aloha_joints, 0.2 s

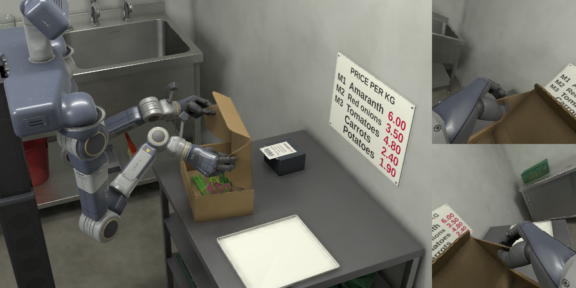R joints -26 6 -5 110 -61 -77 131, 523 -167 237, 91 8 -41, 9 -100 1, 0, tips 15 39 123, 24 52 125, 5 52 123, -10 41 58, -21 40 52. L joints -27 9 9 107 -38 -53 109, 579 127 236, 81 -42 -41, -46 -89 -2, 0, tips 16 -47 122, 23 -60 124, 6 -60 124, -10 -40 60, -21 -39 54. Torso joints 659. Base. Camera -73 -1483 1247, 32 77 -55, 92 -38 0
[-0.472, 0.153, 0.151, 1.863, -0.670, -0.920, 1.905, 0.00, 0.016, -0.047, 0.122, 0.023, -0.060, 0.124, 0.006, -0.060, 0.124, -0.010, -0.040, 0.060, -0.021, -0.039, 0.054, -0.451, 0.109, -0.082, 1.912, -1.070, -1.346, 2.294, 0.00, 0.015, 0.039, 0.123, 0.024, 0.052, 0.125, 0.005, 0.052, 0.123, -0.010, 0.041, 0.058, -0.021, 0.040, 0.052, 0.659, 0.000, 0.000, 0.000]

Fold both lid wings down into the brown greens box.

[-0.484, 0.152, 0.139, 1.862, -0.666, -0.918, 1.904, 0.00, 0.017, -0.064, 0.113, 0.022, -0.052, 0.121, 0.005, -0.052, 0.121, -0.010, -0.041, 0.057, -0.021, -0.040, 0.052, -0.462, 0.119, -0.093, 1.900, -1.065, -1.343, 2.293, 0.00, 0.019, 0.060, 0.113, 0.021, 0.042, 0.120, 0.005, 0.045, 0.119, -0.010, 0.041, 0.057, -0.021, 0.040, 0.052, 0.659, 0.000, 0.000, 0.000]
